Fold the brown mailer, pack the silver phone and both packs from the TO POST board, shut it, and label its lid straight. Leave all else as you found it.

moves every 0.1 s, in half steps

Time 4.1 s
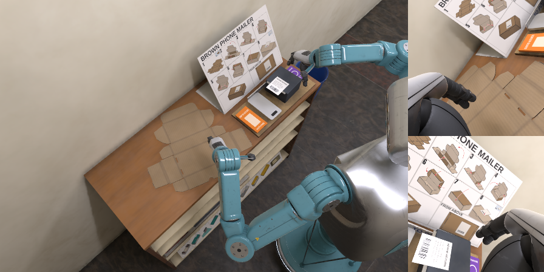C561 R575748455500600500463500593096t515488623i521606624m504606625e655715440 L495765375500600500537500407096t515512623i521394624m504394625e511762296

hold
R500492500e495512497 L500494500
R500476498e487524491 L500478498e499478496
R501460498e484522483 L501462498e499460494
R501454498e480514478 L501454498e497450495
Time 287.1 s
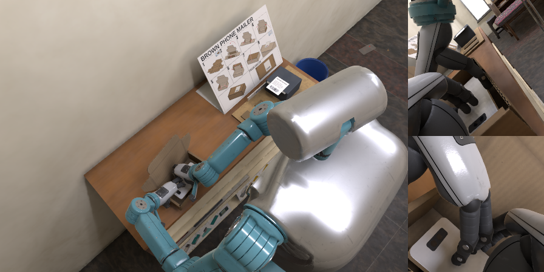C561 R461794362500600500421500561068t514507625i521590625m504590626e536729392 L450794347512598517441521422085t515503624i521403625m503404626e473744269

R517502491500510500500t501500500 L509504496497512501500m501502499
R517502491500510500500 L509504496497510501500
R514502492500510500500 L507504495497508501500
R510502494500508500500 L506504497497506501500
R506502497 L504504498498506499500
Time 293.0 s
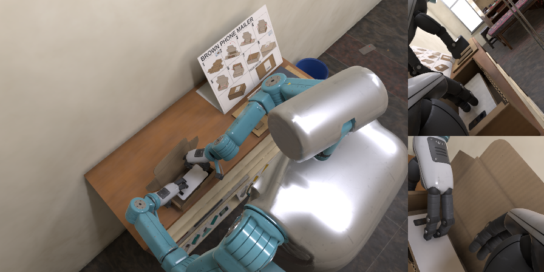C561 R475777370499600500403499525039t515520624i521575625m504574625e548723418 L452795347515597519435524428085t515503624i521403625m504402625e472743271

R522494526498464503500 L503526495
R521498531496464507500 L503528495
R522500534494466510500e551476552 L503530495488500505500
R522502534495466513500e553474549 Lm499511502
R522502534495466513500
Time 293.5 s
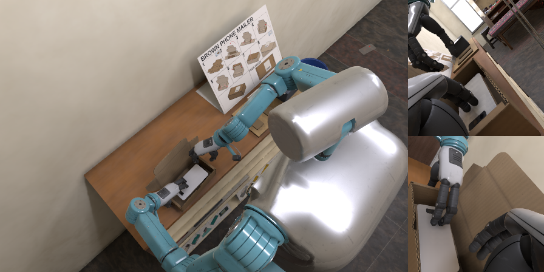C561 R481776377492600496401492492040t515519624i521575625m504574625e560717432 L452795347515597519435525428085t515503624i521403625m504403625e472744271

R523504532494466510500
R522504534494466510500
R522502534495466513500 L501530494
R522502534495466513500
R520504533493464512500 Lm500512503
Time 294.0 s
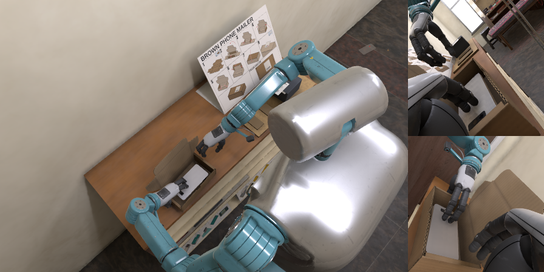C561 R487777385483598488410479463040t515519624i521575625m504574625e571708440 L452795347515597519435525428085t515503624i521403625m504402625e472744271

R520504533493464512500
R519502534495466513500
R519502534495466513500
R518502536496466511500
R513502538495468509500e466462492
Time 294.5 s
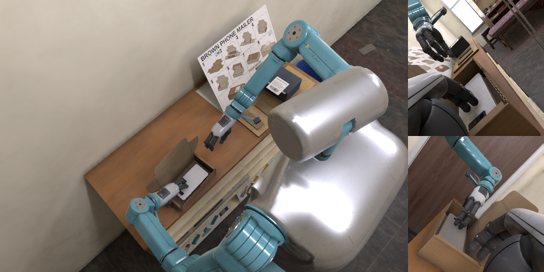C561 R493777394476594477429467438040t515519624i521575625m504574625e563688443 L452795347515597519435525428085t515503624i521403625m504402625e472744271

R496502542496474507500e477490491
R474506549497482505500e475508488
R445508558e464524482 Lm500513502
R427508557498496499500e463538476
R428508541e465542473
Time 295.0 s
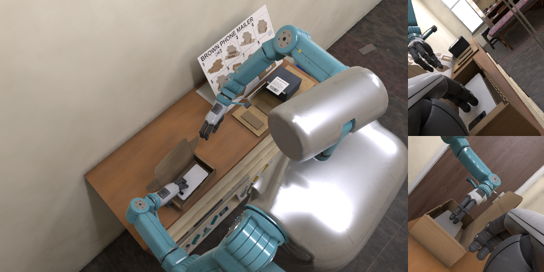C561 R484778407476593471440462429040t515519624i521575625m504574625e555691439 L452795347515597520435525428085t515503624i521403625m504403625e472744271

R439508518e471538474
R450508490e478530478
R462506473e484520484
R479504481
R491502495 Lm499513503
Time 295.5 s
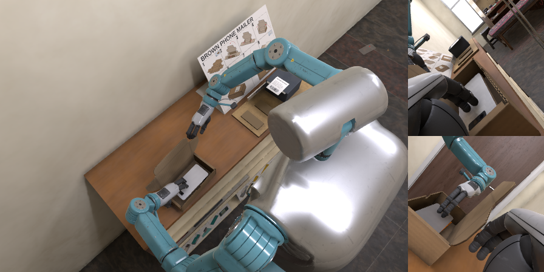C561 R473779405476593471440463429040t515519624i521575625m504574625e549698434 L452795347515597520435525428085t515503624i521403625m504403625e472744271

hold
hold
R503500490500502500500
R511500481
R518500481 Lm500514502
R522502483
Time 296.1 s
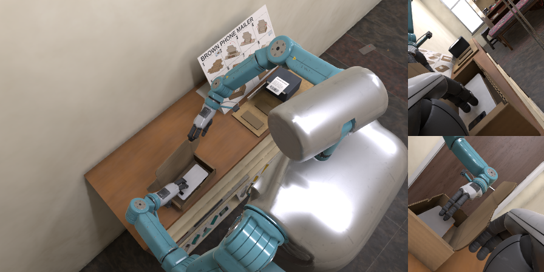C561 R475779402476593471440462430040t515519624i521575625m504574625e552697436 L452795347516597520435525428085t515503624i521403625m504403625e472744271

R522502483
R521500480i500499500
R517500475
R512502472
R508502470i501501501
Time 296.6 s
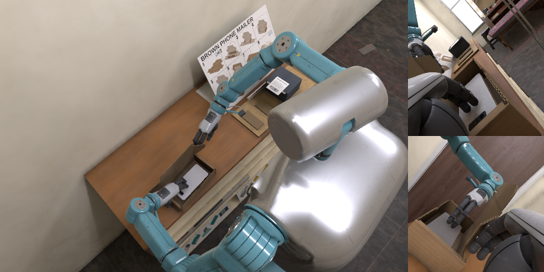C561 R480779397475593472439463430039t515519624i520573625m504574625e556696438 L452795347516597520435525428085t515503624i521403625m504403625e472744271

R503500467
R496500467
R490502469
R486502469i501503500
R481504466m500504501
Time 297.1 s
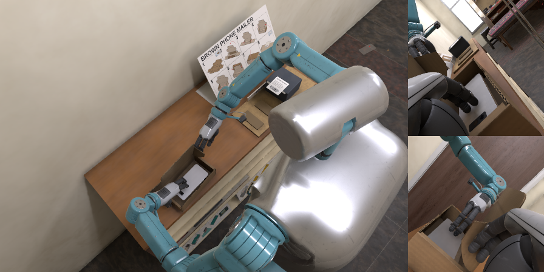C561 R480779390475592471439462430038t515519624i521574626m504570625e555697438 L452795347515597519435525428084t515503624i521403625m504405625e472744271

R473502463i500501500m500506501
R473502466m501508501 Lm499508503
R487502479m501510501 Lt499497501m500505503
R502502492m501511500 Lm500502503
R511502502m501512500 Lt498494502m500499504
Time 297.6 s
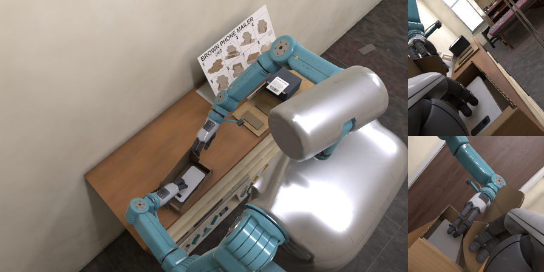C561 R478779387474592470439461431039t515519624i521575626m503571625e554699436 L451795347515597519436524427085t516508623i521403625m504411624e472744270

R512500511m502510500 Lt498493501m500498504
R510502522 Lt498493501m500497504
R508502530 Lt498493501m500496504
R504502533m500501500 Lt498493501m501495504
R501502531m500499501 L510534499m501494504
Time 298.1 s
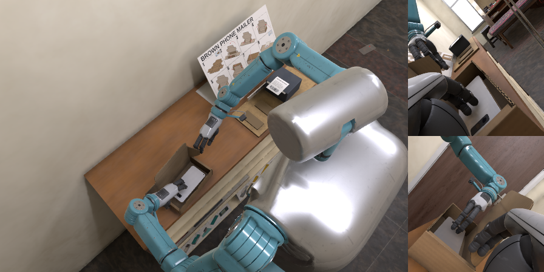C561 R481779393475593471440462430043t515519624i521575626m505580625e556697438 L451795346515597519436524427084t516505624i521403625m504408625e472743270

R500502521m499496500 Lt497493501m501493504
Rm499495500 Lm500493503
Rm499496500 Lt497493501
Lm500500502
Rm500499500 Lt498492501m500505502
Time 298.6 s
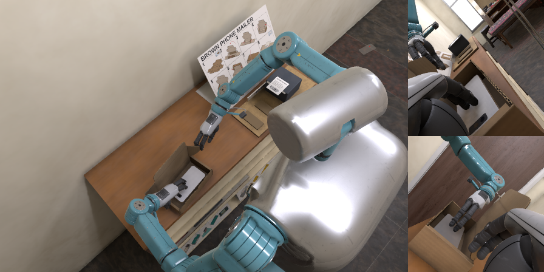C561 R481779395476593471440462430041t515519624i521575626m504575625e556696438 L451795346515597519436524427090t515504624i521403625m504395626e472744270

R491500499500498500500 Lm500508502
R481500496500494500500 Li500501501m500510502
R477502491500492500500 Lm501512502
R481502484500494500500 Lt499491501m501513502
R487502479500496500500i500500499 Lm501515501
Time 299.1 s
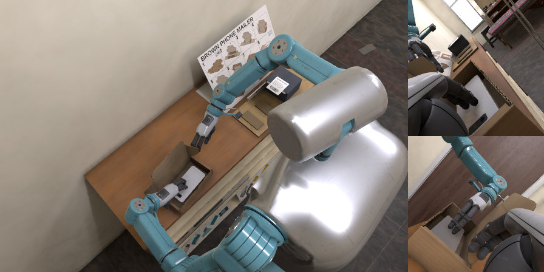C561 R478779393477593470443462427040t515519624i521574626m504575625e552696436 L451795346515597518436524427091t514505624i521403625m504395626e472744271

R490502473 Lt499491501m501516501
R490502473 Lt500490501m501517501
R488502472 Lm501518501
R484502472 Lt500488502m501519501
R479500472 Lm501520500
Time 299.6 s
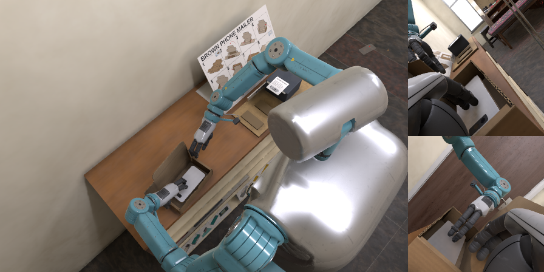C561 R475779386477593470444462427040t515519624i521574625m504573625e549698434 L452795347515597518436524427091t515506624i521403626m504397625e472744271

R476500477 Lt500487502i501501500m501521500
R474500480 Lt500486502m501522500
Lt500485502i501501500m501522500
R501502505 Lm500522500
R515502518m500501500 Lt500484502m500522500
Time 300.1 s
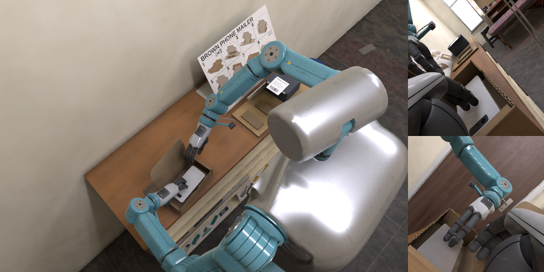C561 R471779382477593470444462426040t515519624i521574625m504574625e546698431 L452795347515597518435524427090t515506624i521403625m505400624e472744271

R519502523m500501500 Lt500483502m500523500
R516502523
R513502526 Lt500482502m500523501
R510502527
R507502527m499501500 Lt500481502
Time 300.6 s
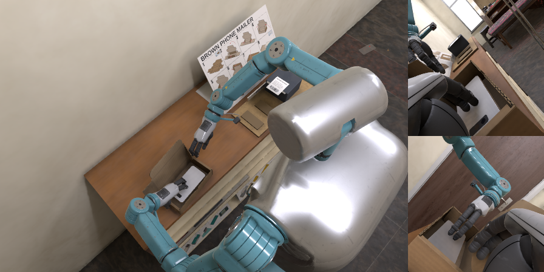C561 R476779388477593470444462426040t515519624i521574625m504575625e550697434 L452795347515597519435524427089t515506624i521404625m504402624e472744271

R505502528 Lm500523501
R502500529 Lt500480502
R500500523m500499500 Lm500524502
R499502513 Lt500479502
hold
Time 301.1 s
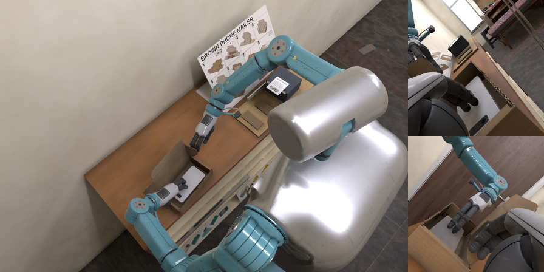C561 R477779394477593470444462426040t515519624i521574625m504575625e551697435 L452795347515597519435524428088t515506624i521404625m504402625e472744271

Lt500478502m500525501
Li499500500
R502502504t500496500i500504500m500503500 Lt500480502i499497500m500523501
R521504515501500498500t500491500i500509500m500509500 L506524497t500480503
R542506527502500497500t500486500i500514500m500514500 L505516496t500488502i500502500m500515501
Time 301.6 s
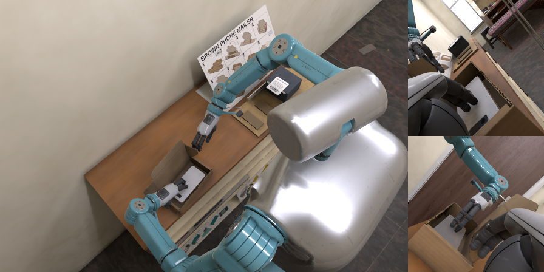C561 R480779395478593471443463426052t515513624i521581625m504581625e553696436 L451795346515597519435524428089t515505625i521401625m504401625e472744270

R554506531502500497500t500483500i500516500m501516500 L503508495t500492501m500505500
R553506524504500498500t500482500i500517500m501517500e534482522 L501498491t501485501i500508501m501506500
R544502500510500499500t500484499i500513500m500517500 L492484482492494502500t501475501i500514502m501509500
R529498473514500499500t500489499 L480470470497488501500t501476500i500514501m501508500
R522494455518500501500t500495499i500505499 L469458459501490498500t501476498i500515500m500507500
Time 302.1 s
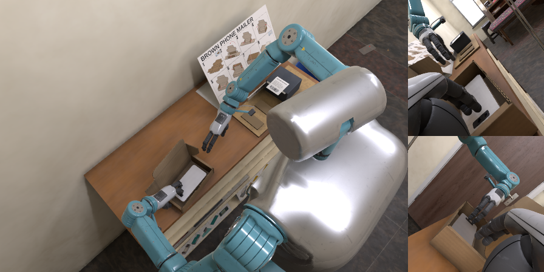C561 R491780396479595479443470424096t515489623i522602625m504605626e561691442 L449790341514598516439521424052t516480625i521418627m504410625e471743266

R517494447520500502500 L461452447505494496500t501477494i500518497m500514499
R499494446522500501500 L453450438508496493500t502474490i500524493m500523497
R480496447525500501500 L446452429509498492500t499512501i500499499m500510500
R467496449525500501500 L442460425512500491500m500502501
R463498448525500501500 L439470430513500489500
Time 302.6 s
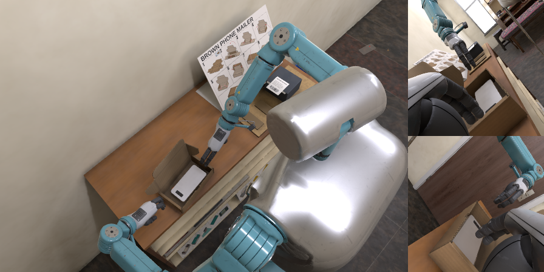C561 R488779383477597500443487419096t515489623i522605624m504605626e552686438 L435778324520595525442532425035t515477624i521427625m504426625e467736256

R462498450523500500500 L438484467509500492500
R462502455522500499500 L437494510t500502500
R461506459517502498500 L436504539
R461508464513502498500 L436506546
R463510467511502497500 L439506546
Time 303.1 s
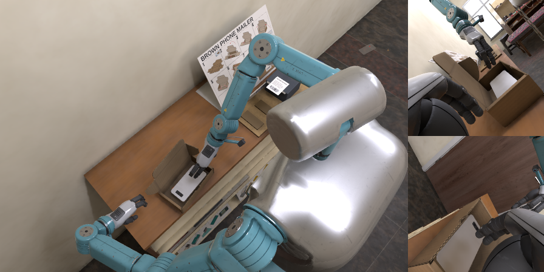C561 R478780372479596516442501419096t515489623i522605624m504605626e534680424 L419777329523593528443537426040t515480624i521425625m504426625e455730270

R468512472508502498500 L443506543
R478518482505502499500 L467504541
R489528496e497532494 L499504538
R494532503e506542506 L518506536
R494532506e509542508 L525506533
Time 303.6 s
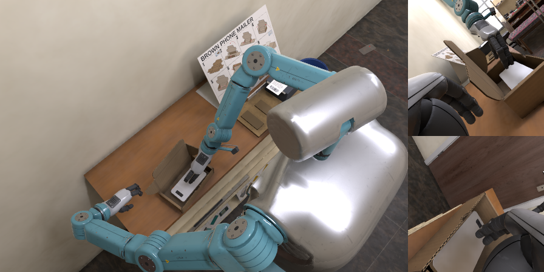C561 R473786370481596520441505419096t515489623i522605624m504605626e529684417 L415778339522593528443536426040t515480624i521425625m504426625e450725284

R495522504e505528503 L516504523
R497510501e503512502
Re500502500 L502500501
hold
hold
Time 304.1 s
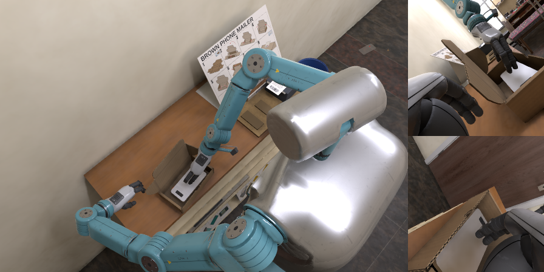C561 R473788370480596520441505419096t515489623i522605624m504605626e529688417 L417779341522593528443536426040t515480624i521425625m504426625e451727284

hold
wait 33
R496506502t500504501i500496501m500497500
R493514505500498500500t500507502i499494502m500499500
R493516505t500512503i499491502m500498500 L510502499
R494514503500498500500t500502500i500498500m500496500 L522500499
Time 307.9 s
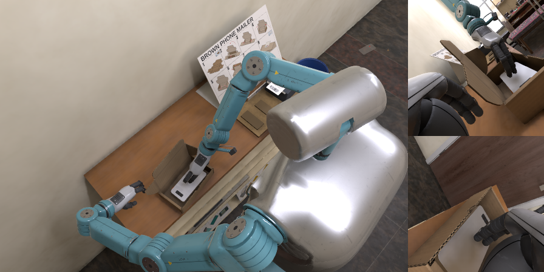C561 R471791371480596520442505419089t515496625i521597626m504603626e529689416 L418779341522593528443536426040t515480624i521425625m504426625e452728283

R496514502t500505501i500498500m500499500e504520500 L529500498500498500500
R498514499t500509501i500496501m500498500 L527500497
R500516500t500497500i500503500m500498500 L517500498
R499520502t500495499i501503499m500498500
Rt500495499i502504499
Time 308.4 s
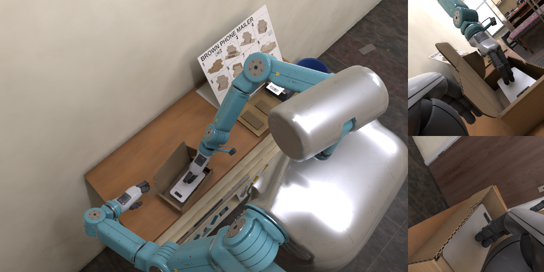C561 R471792371479596518442502418093t515493624i519600625m504600625e530693417 L423779341522593528444535425040t515480624i521425625m504426625e456731278

R500518500
hold
Rt501501500i504500500
Rt501502500i504499501
Rt501503500i504498501
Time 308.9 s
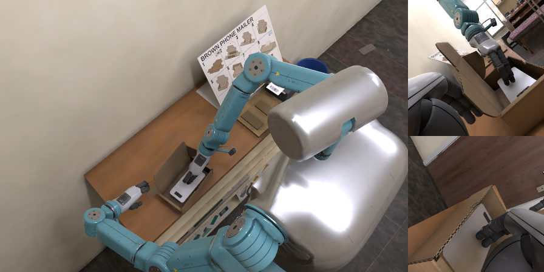C561 R471792371478596517442502418094t515492624i520603625m504600626e531694417 L423779341522593528444536425040t515480624i521425625m504426625e456731278

Ri504497501
R501518498i504496501
R501522498t500501500i504495501
R501526498i505495501e494514487 L501500494
Ri505495501e494512487 L506500485
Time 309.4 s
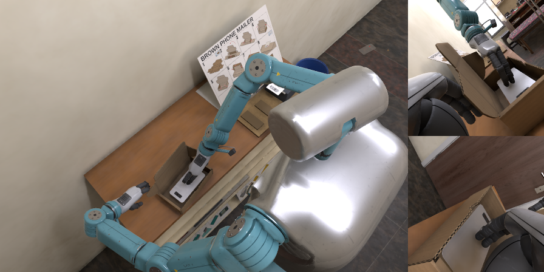C561 R470792371477596516442500418093t516493624i520602625m504600626e531695418 L424778340522594528444535425040t515480624i521425625m504426625e456732277

L510502478
Rt500502501i505495501 L514502476
Rt499502501i505494502 L518502481i501501500
Rt499503501 L521502484
L523502488
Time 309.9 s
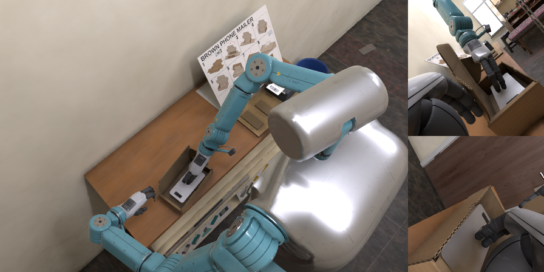C561 R470792371477596515442499418094t515492624i521601625m504600626e532696418 L429778335521594528444535425040t515481624i521426625m504426625e460734270

Rt499505501 L526502492i501501501
Ri504493501 L527500497
L526500503i501499501
L524502510
Rt499505501i504492502 L524502514i501497500
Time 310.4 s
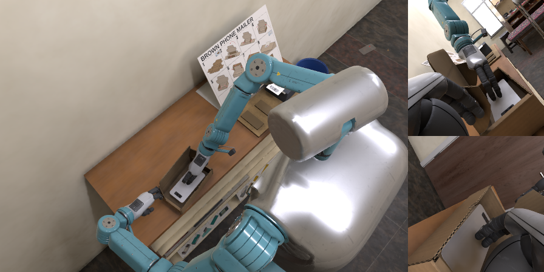C561 R470792371477596516442499419094t515492624i521601624m504600626e532696418 L435778335521594528444535425037t515481624i521428626m504429625e464737265

Rt499506502 L526504520i501497500
L528504528i501497500
Rt499508502i505492502 L530506536500502500500i501496500m500492501
Rt498512503i505493502 L530504540m500488501
Rt497515504i506494502 L530504540i500497500m500485502
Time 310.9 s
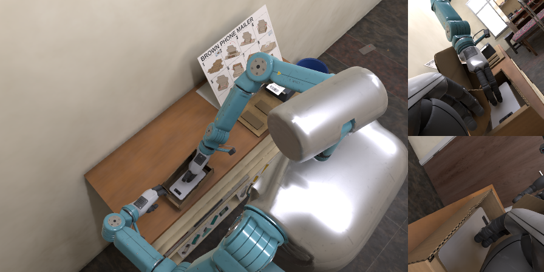C561 R470792372477596516441499419096t519484622i519597626m504600626e533696419 L438778339522593531447538424035t515481624i522425626m503437624e467739265

Rt495518504i507496502 L528504544m501482502
Rt494522505i508498501 Lm501479502
Rt494525505i508500500 L519506518i499499499m501477501
Rt493527505i508502500 L514508504i499501500m502475501
Rt493528505i509502500 L509506496m502475500
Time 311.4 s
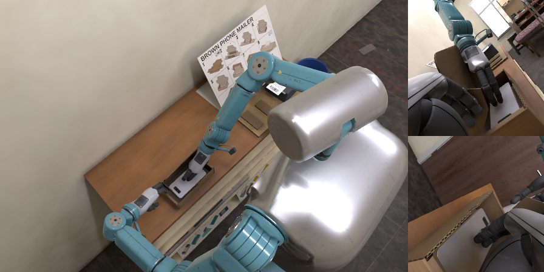C561 R470792373476596516440499420096t518487622i520596626m504600626e534697420 L439779339523592531448539424039t515481624i521424625m503429625e467739266

Rt493528504i509502500 L502500492i500502500m503477500
Rt493528504i509502500 L496498491
Rt495528503i507501500 L490498494m504482499
L484498495
Rt497525503i505498500 L477500491m503489500
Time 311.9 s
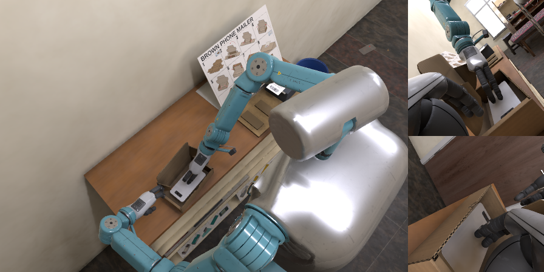C561 R470792372478596517441501420090t511498624i523605624m504600626e532696418 L436778336522593529445537425046t515481624i521426625m506413625e465738265

Rt500521503i505494501 L473502491m501496500
Rt502518502i504491502 L477500496m501499501
Rt504516502i503488503 L487502499m498502501
Rt505515502i503486503 Lm498505501
Rt505513502i502485503 Lm497507500
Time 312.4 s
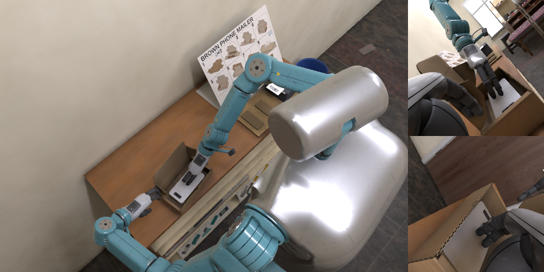C561 R470792371479596518441502419089t510499625i523607623m504600626e531695417 L432778334522593529444536425045t515481624i521426625m506416626e463736266

Rt506512502i502483504 Lm499508500
Rt507512502i502482504 Lm499507500
Rt507511502i501481504 Lm499505500
Rt508511502i501480504 L495502501m499504500
Rt508510502i501479504 L495504501m499502500
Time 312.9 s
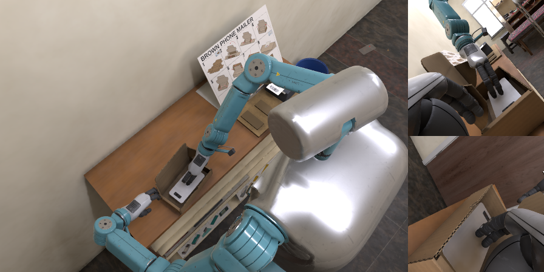C561 R470792371478596517442502419091t511497625i523605624m504600626e531695417 L432778334522593529444536425040t515481624i521426625m504426626e463736266

Rt509510502i501479504
Rt509510502i501478504 Lm500499500
Rt510510502i501478504
Rt510510502
Rt510507502i501482504m500503500 L497502498
R508520498t510504502i501484504m500504500 L489498491
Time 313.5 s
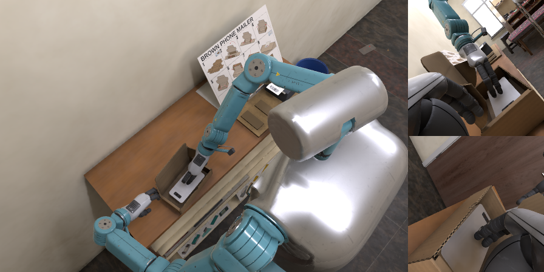C561 R470792371478596516443501418092t515494625i522601626m504601626e531695417 L432779334522593529444536425040t515481624i521426625m504425626e463736266

R509510496t510504502 L481494482
R509502496t507505501i501485503 L476492477
R507494495t505506502i501490502 L476492477
R505488496t501505501i501495501e499490502 L478492478
R506478494t497501501i500506499m500498500e501488505 L480494479500498500500
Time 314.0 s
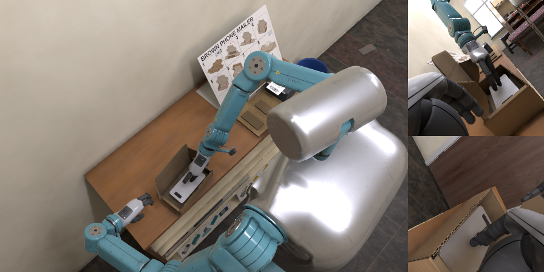C561 R471790370480596519442504419084t522497626i522588629m504604626e531693418 L426777328522593529444536425040t515481624i521426625m504425626e460733266

R516450493502500501500t494496499i499507497m500492500e517478526 L487496486
R530426496500498504500t494495499i499502497m500489500e540480551
R549442524495498516500i499498498m500489500e585520581
R560470556495500529500i500494499m500488500
R569488572492500537500t499499500i500490500m500488500
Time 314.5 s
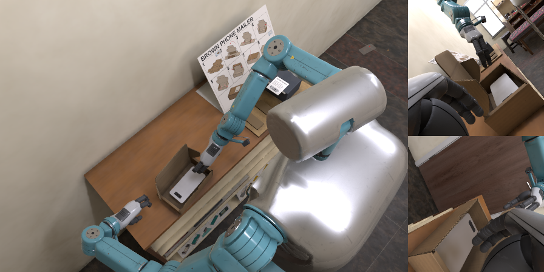C561 R482777376466593516443493418080t515492624i521587626m504587626e548695434 L425776327522593529445536425040t515481624i521426625m504425626e459733265

R571490573491500539500i500490500m500488500
R570492571492500537500i500490500m500490500
R563492567493500533500i500496500m500495500
R532494549487502511500i500495500m500496500
R497494526479506488500t500509502i500494499m500497499
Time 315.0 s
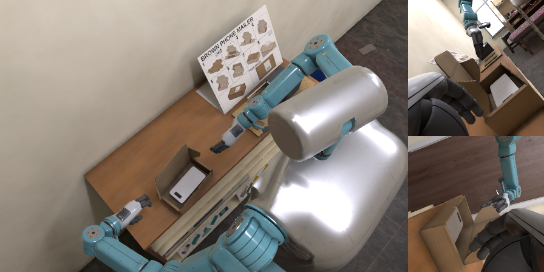C561 R494774391447584508445473421068t515492624i521575626m504575626e585707443 L425776327521593529445536425040t515481624i521426625m504425626e459733265

R474492513477508475500t500503501i500497500m500498500
R471492511477508473500t500506500 L497502501497500498500m500501500
R474492513477508473500t500508499i500501500 L499494506490494490500t500499500
R475492511477508473500 L496486514481488482500
R473490510477508473500t500508499 L494484518475484476500
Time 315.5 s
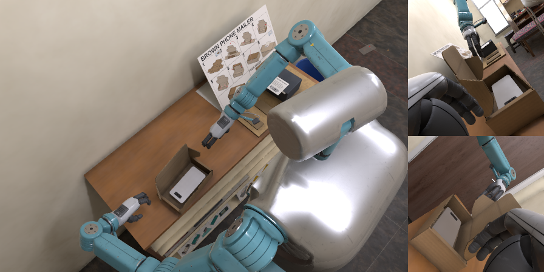C561 R488772393468595491433471432055t515504625i521574625m504574626e569692444 L424774329529593521452533418039t515480624i521426625m504426626e458732267

R472490512477508473500t500510500 L494484518475482476500
R472492512477508473500t500512500 L495486516476484474500
R474492513478508474500t500504500i500498500m500499500 L495486516476484474500
R474492513478508474500t501514498i500490498m500495498 L495486516475484476500
R472492512478510474500t500502500i500501500m500500499e446482466 L495484516475484476500
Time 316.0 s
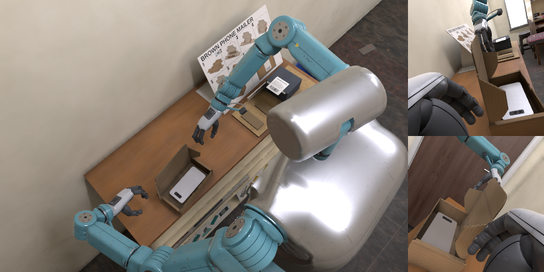C561 R482769396490596472422476443035t516519624i521568624m504571624e550677437 L424770332548588505472521406039t515480624i521426625m504426626e453728274

R472492512477510473500t500503500i500501500m500501500e455496469 L495484516475484476500
R475494511477508473500t499500501i500505501m500503501e467512476 L495486516475484476500
R475494511477508473500e473522479 L495486516475484476500
R475496511477508473500e475528479 L495486516478484478500
R475496511478508474500e475536479 L497492510486490488500
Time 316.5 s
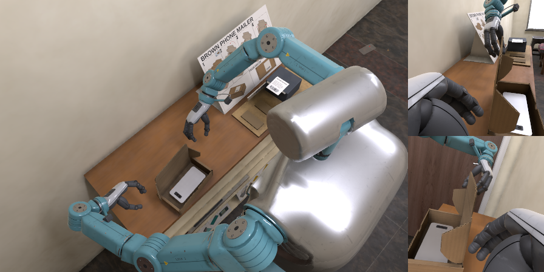C561 R476767398511587452413485453038t515520625i521573625m504573625e541680430 L423766336565576495489504401039t515480624i521426625m504426626e449724282

R473494510478508474500e477538475
R473494510477510473500e477548473 L500500500498500499500
R475496507478508474500e479556469 L502502501
R477498491487506483500e485540478 L511502513
R478500474e490520485 L523502525
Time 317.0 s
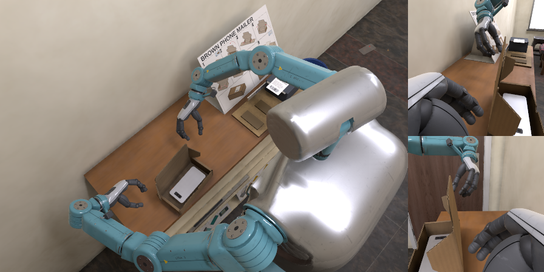C561 R470766398524575438408496460038t515520625i521573625m504574625e535692423 L425766338566575494489502401039t515480624i521426625m504426626e449724283

R479502465e493510489 L530500531
R478500462e493508489 L530500531
R478502462e493510489 L530502531
R479500465e493510489 L527500529
R487500479 L517500519
